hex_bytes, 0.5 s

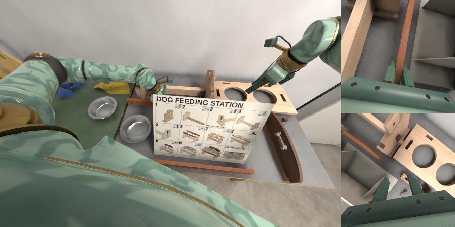R 335 333 341, -18 97 19, 72 0 69, 48. L -10 493 371, 50 87 -5, -10 0 -99, 16. Base. Camera 574, 0 84 54, 100 0 0

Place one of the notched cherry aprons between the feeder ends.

80080080080080080090AAB479E3A1800800800FF8800800800
